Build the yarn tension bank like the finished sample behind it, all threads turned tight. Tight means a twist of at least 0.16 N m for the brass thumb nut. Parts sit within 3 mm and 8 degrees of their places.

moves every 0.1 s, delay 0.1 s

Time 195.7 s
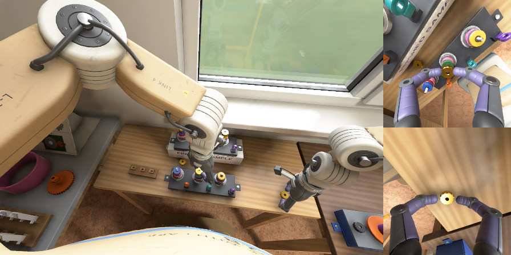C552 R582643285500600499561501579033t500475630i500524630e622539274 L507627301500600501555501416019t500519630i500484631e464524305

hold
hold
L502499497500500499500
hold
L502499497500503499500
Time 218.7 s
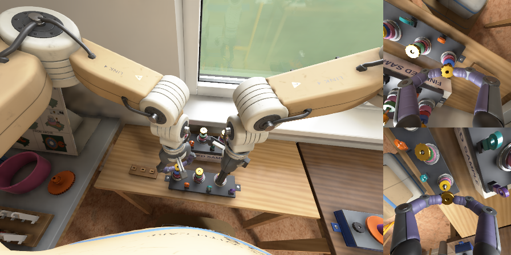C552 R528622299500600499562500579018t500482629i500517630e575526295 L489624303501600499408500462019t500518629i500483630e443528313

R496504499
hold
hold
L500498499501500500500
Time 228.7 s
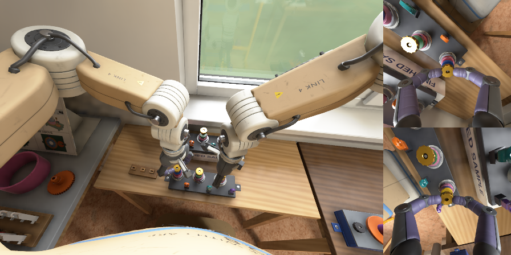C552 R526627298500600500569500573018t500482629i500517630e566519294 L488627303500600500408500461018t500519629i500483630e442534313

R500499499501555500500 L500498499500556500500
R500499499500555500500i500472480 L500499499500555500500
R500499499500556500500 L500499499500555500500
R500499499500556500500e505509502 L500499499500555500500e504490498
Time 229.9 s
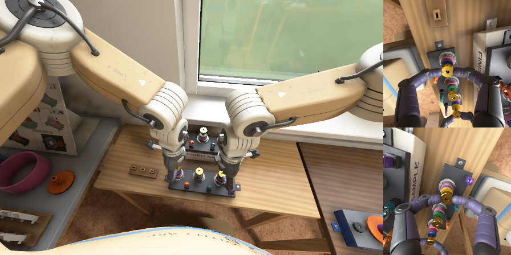C552 R526627298500600500504500400018t500482630i500517630e573532296 L488627303500600500537500593018t500518630i500483630e447522311

R499500499501556500500e499498499 L501499499500557500500
R499499499500555500500 L501499499500555500500
R499500499500556501500e499500501 L501499499500556500500
R499500499500555501500 L501499499500555500500e503501499
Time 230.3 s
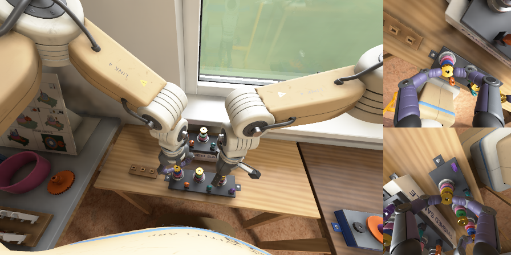C552 R526627298500600500422500437018t500482630i500517630e573533296 L488627304500600500597500526018t500518630i500483631e451516309

R499500500500555500500e499501500 L501499499500555500500
R499500500500556500500e499500500 L500499499500556500500e499504501
R500500500501556500500 L500499499500556500500
R500500500501555501500e501501500 L501500499500555500500e500504501
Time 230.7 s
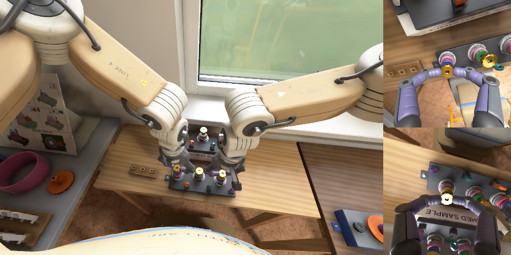C552 R526627298501600500400501503018t500482630i500517630e573533296 L488627304500600500590500457018t500518630i500483631e451516309

R500500500500556501500e501499500 L501500499500556500500
R500500500500555501500 L501500499500555500500e499501501
R500500500500552500500 L501500499500552500500e500505501
R500500500500533500500 L500500499500533501500
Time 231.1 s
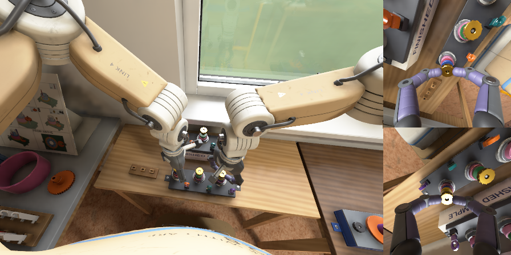C552 R526627299500600500441500580018t500482630i500517630e573535296 L488627304500600500522500402018t500518630i500483631e451517309

R500500500500513500500 L500499499500512500500
L500499499500502500500
hold
R500500499501499500500t500514492i500477485 Lt500486492i500523486
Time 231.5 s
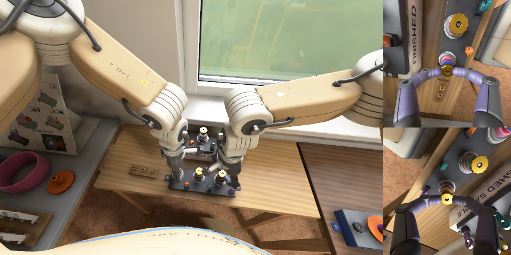C552 R526627299500600500450500587018t500482630i500517630e573535296 L488627304500600500510500401018t500518630i500483631e451516309

R500500499501496500500t500505498i500491496 L500500499500497500500t500495497i500509496
R500500499500490500500t500499500i500501500 L500500499500491500500t500501500i500499500
R500500499500473500500t500497500i500503500 L500500499500473500500t500503500i500497500
R500500499500455500500t500495500i500505500 L500499499500455500500t500505500i500495500
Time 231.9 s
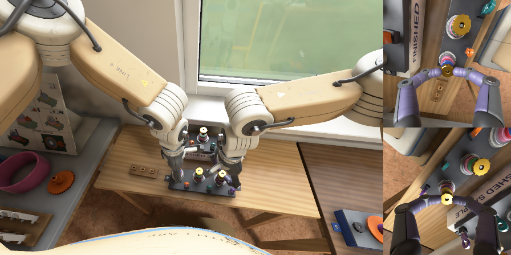C552 R526627299500600500441500581020t500481630i500518630e573535296 L488627304500600500521500402020t500519630i500482631e451517309

R500499499500446500500e497489500 L500499499500446500500t500505500i500495499
R500498499500444500500 L500499499501445500500
R500498499500444500500 L499499499501444500500t500501500i500498500
R500499499500445500500i500501500e495488499 L499499498500445500500t500499500
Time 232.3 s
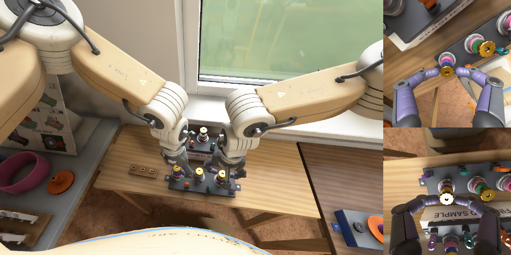C552 R526627299500600500400500506029t500477630i500522630e572530296 L488627304500600500589500454031t500525630i500477630e447522311

R500499499500444499500 L499499499500444500500
R500499499500445499500 L500499499500445501500
R500499498500444500500 L500499498500444501500i500501500
R500498498500445500500 L500498499501445500500e497508501
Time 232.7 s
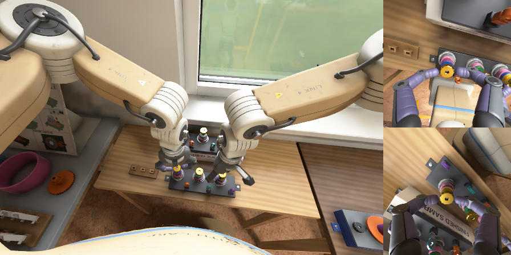C552 R526628299500600500421501439029t500476630i500522631e570527296 L488628304500600499597501524030t500523630i500477631e445526312

R500498499500444500500 L500499499501444500500
R501499499500444500500e492488497 L500499498500444500500
R500499499500446500500 L500499498500446500500
R500498499500445500500 L500499499501445500500
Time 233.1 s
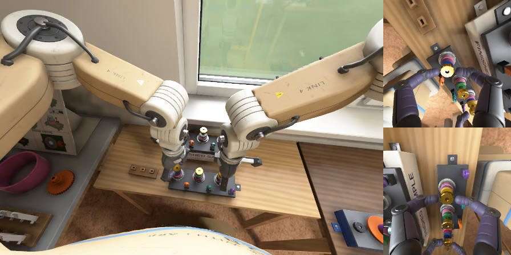C552 R526627298500600500500500400029t500476630i500522631e567520294 L488627303500600499540500592029t500523630i500478631e443530313

R500498499500444500500 L500498499501444500500e499506501
R501499499500444499500 L500499499500444500500
R501499499500445499500e498499500 L500499499500445500500e501500500
R500499499500444500500 L500499499500444500500
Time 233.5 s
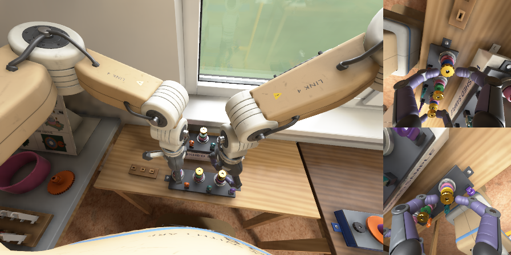C552 R526627298501600500567500425029t500476630i500522631e564518294 L488627303500600500469500595029t500523630i500478631e442533313

R500499499500445500500e503502501 L501498499500445500500e500502500
R500499499500444500500 L501499499500444500500e501500500
R500499500500445500500e504502501 L500499500500445500500
R501498500500444500500 L500499499500444500500e500499500
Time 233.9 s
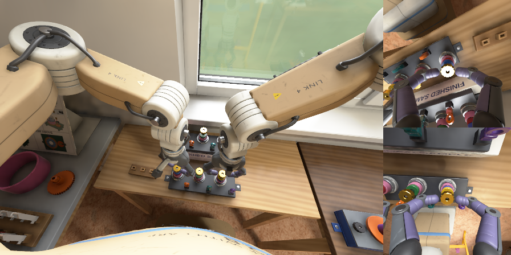C552 R526627298500600500600500498029t500476630i500522631e564518294 L488627303500600500410500543029t500523630i500478631e442533313

R500499499500445500500e502502501 L500499499500444500500e500497501
R500499499500444500500 L500498499500444500500
R500499499500445500500e502502501 L500499499500445500500e498502501
R500498499500449500500 L499499499501449500500e501498500
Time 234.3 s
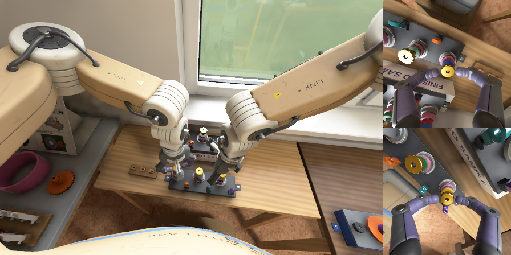C552 R526627299500600500563500578029t500476630i500522631e565518294 L488627304500600499411500454029t500523630i500478631e442533313

R500499499500467500500 L500498499501467500500
L500499499500489500500
R500499499500498500500 L500499499
hold
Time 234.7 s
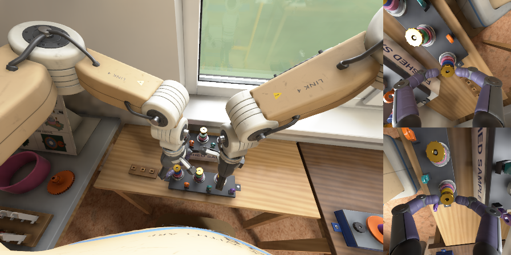C552 R526627299500600500537500593029t500476630i500522631e564517294 L488627304500600500428500430029t500523630i500478631e442533313

hold
R500499499501503500500t500505500i500495500 L500499499500503500500t500495500i500505500
R500499499501506500500 L500499499500505500500
Rt500505500i500495500 L500499499500504500500i500505500
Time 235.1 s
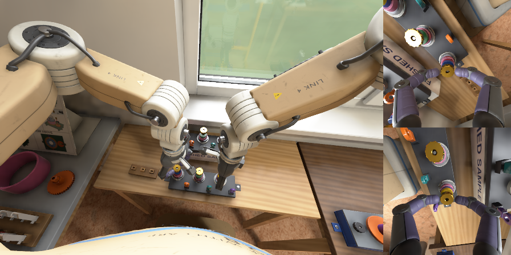C552 R526627299500600501540499592025t500479630i500521631e564517294 L488627304500600500426500432025t500521630i500480631e442533313

Rt500498500i500495500 Lt500502500i500505500
Rt500501498i500494497 Lt500499498i500506497
R500499499500504500500t500509495i500484491 L500499499500504500500t500491495i500516491
R500499498500523500500t500517491i500475483 L500499498500523500500t500483490i500524483
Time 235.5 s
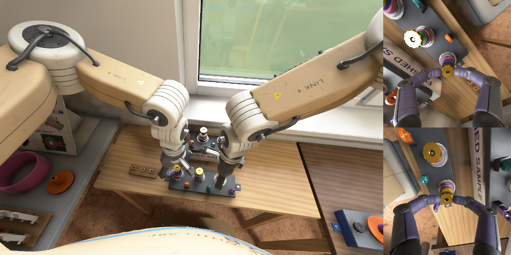C552 R526627299500600501542499591021t500480629i500517630e564517294 L488627304500600500425500434020t500521629i500483630e442533313

R500498498500543500500t500517490i500474482 L500498498500543500500t500482490i500526482e504490498
R500498498500553500500t500518489i500472481 L500498498500553500500t500481489i500527481
R500499499500556501500t500518489 L500498499500556500500i500528481
R500499498500557501500 L500499499500557500500
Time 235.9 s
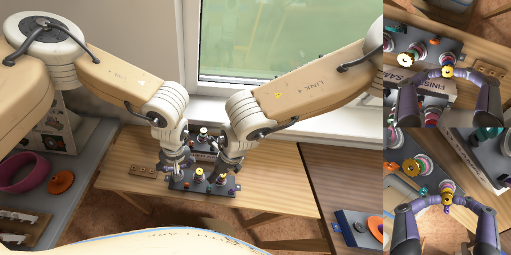C552 R526627298500600500587500549019t500482629i500517630e566520294 L488627303500600500400500491018t500519629i500483630e444530313

R500499498500556500500t500518489 L500499499500556500500
R500499498500555500500 L500499499500555500500e505489498
R500499498500555500500 L500499499500555500500
R500499498500556500500 L500499499500556500500
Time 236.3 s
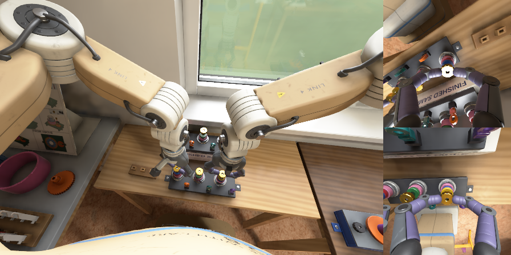C552 R527628298500600500595500469018t500482630i500517630e570525295 L488628303500600500425500567018t500519629i500483630e445526312

R500499499500555500500 L500499499500555500500
R499499499500555500500 L500499499500555500500e505490497
R499499499500555500500 L500499499500555500500
R499499499500554500500 L500499499500554500500e507490496
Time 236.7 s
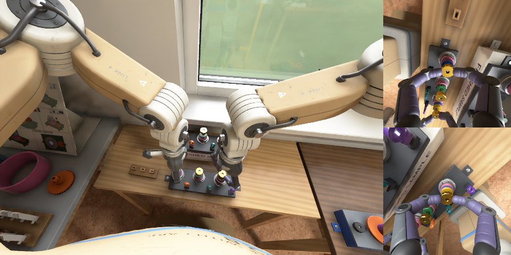C552 R526627298500600500543500410018t500482630i500517630e572530296 L488627303500600500498500600018t500518629i500483630e448522311

R499499499500556500500 L500499499500556500500
R499499499501557500500e499501500 L500499499500557500500
R499499499500555500500e498497500 L501499499499555500500
R499499499500556500500 L501499499500556500500e502498499
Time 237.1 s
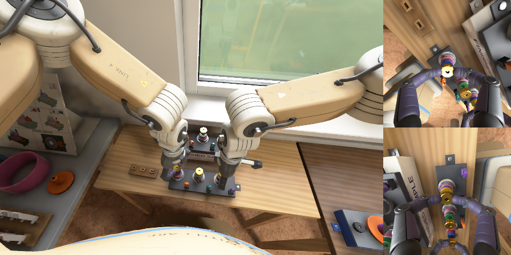C552 R526627298500600501464501407018t500482630i500517630e573533296 L488627303500600500571500570018t500518629i500483631e450518309

R499500499500556500500e500501500 L501499499500556500500e498504502
R500500500500556501500 L500500499500555500500
R500499500500556501500e500499500 L500500499500556500500e500500500
R500500500500555500500e498497500 L501500499500555500500e499502501
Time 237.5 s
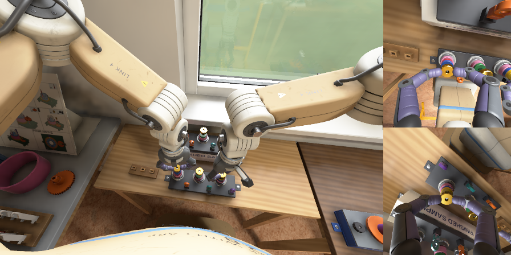C552 R526627298500600500404500474018t500482630i500517631e573533296 L488627304500600500599500485018t500518629i500483631e451517309

R500500500500555500500 L500500499500555500500
R500500500500556500500e500500500 L500500499500556500500e500503501
R500500500500556500500 L501500499500556501500
R500500500501556500500e502505500 L500500499500556500500t500482489i500529479e499502501
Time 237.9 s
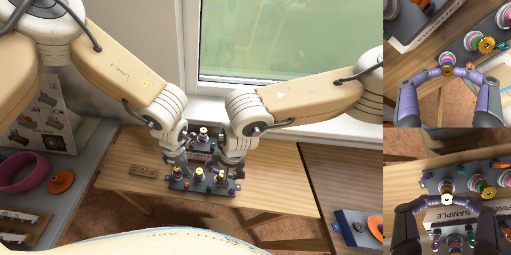C552 R526627299500600500409500542018t500482630i500517630e573534296 L488628304500600500566500425018t500518629i500483631e451517309

R500500499501553501500 L500500499500553500500e499504501
R500500499500533501500 L500500499500533500500
R500500499500513500500 L500500499500512500500
L500500499500502500500
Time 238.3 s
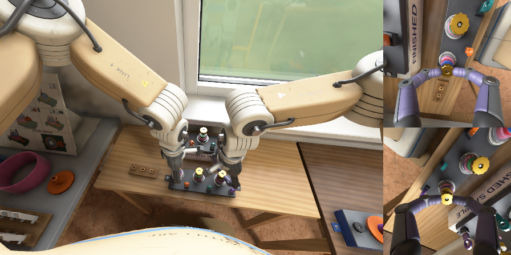C552 R526627299500600500449500586018t500482630i500517630e574536296 L488627304500600500511500401018t500518629i500483631e451517309

hold
R500500499500499500500t500514492i500477486 Lt500486492i500523485
R500500499500496500500t500505497i500491496 L500500499500496500500t500495498i500509496
R500500499500490500500t500499500i500501500 L500500499500490500500t500501500i500499500
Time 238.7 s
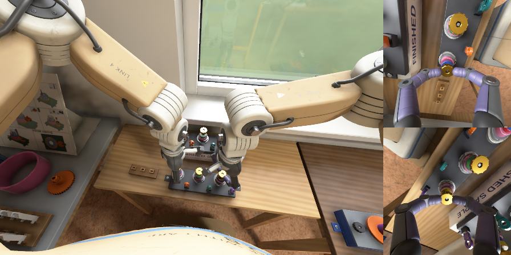C552 R526627299500600500450500587018t500482630i500517631e573536296 L488627304500600500511500401018t500518629i500483631e451517309

R500500499500473500500t500497500i500503500 L500500499500472500500t500503500i500497500
R500499499500455500500t500495500i500505500 L500499499500455501500t500505500i500495500
R500499499500446500500t500495500i500505500e497490500 L499499499501446501500t500505500i500495500
R500499499500444500500i500504500 L499499498501445500500
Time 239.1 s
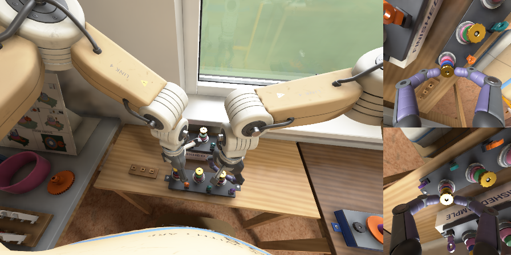C552 R526628299500600500416500554026t500478630i500520631e573534296 L488628304500600499555500416026t500522630i500480631e449519310

R500498498500443500500t500500501i500502500 L499499499501444500500t500500501i500498500
R500498498500445500500e496489499 L500499499500445500500
R500499499500446500500 L500499499500445500500t500499500
R500499499500446500500 L500499499501445500500i500501500
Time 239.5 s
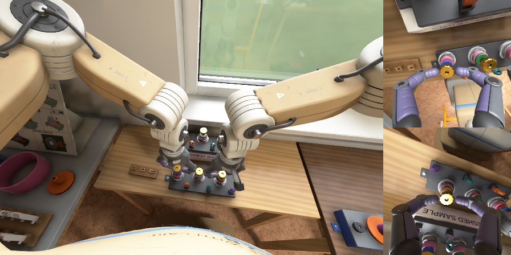C552 R526628298500600500403500475030t500476630i500523631e571530296 L488628304500600499599500483030t500523630i500477631e446524312

R500499499500445499500e494489499 L500499498501445501500
R500498499500444499500 L500499499500444500500e497508501
R500499498500444500500 L499499499500444500500
R500499499500444500500 L500498499500444500500
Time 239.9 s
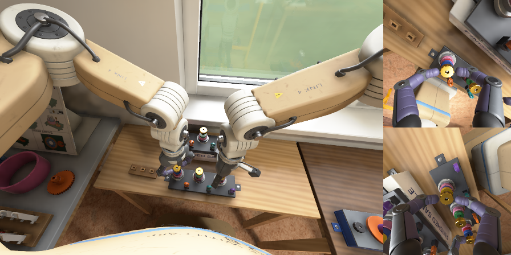C552 R526628298500600500462500408030t500477630i500523631e568524295 L488628304500600500572500569029t500523630i500478631e444529313

R501499499500445500500 L500499498500446500500
R501498499500444500500e493488497 L500499499501444500500
R501499499500444500500 L500499499501444500500
R500499499500444500500 L500499499500444500500e500506501
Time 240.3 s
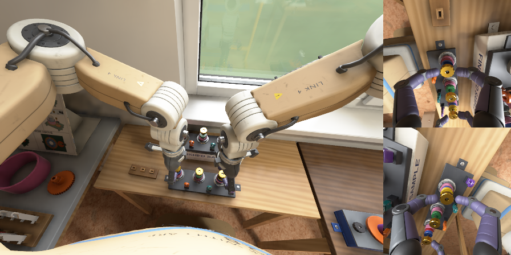C552 R526628298500600500532500405030t500477630i500523631e566520294 L488628303500600500509500600029t500523630i500478631e442532313

R500498499500446500500e499498500 L501499499500445500500e501498501
R500498499500445500500 L501499499500445500500
R501499499500445500500e502503501 L501498499500445500500e500500501
R500499500501445500500 L500499499500445500500e501498500
